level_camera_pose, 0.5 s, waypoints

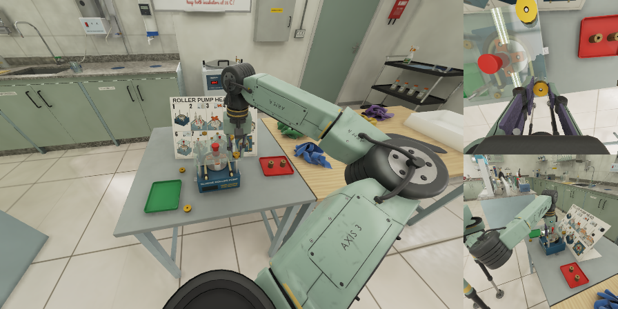R 17 354 429, 0 100 0, 100 0 2, 25. Base. Camera 1312, 0 65 76, 100 0 0
R504588357500600500600500502025 B500500500

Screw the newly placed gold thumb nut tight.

R504588357500600500543500410015
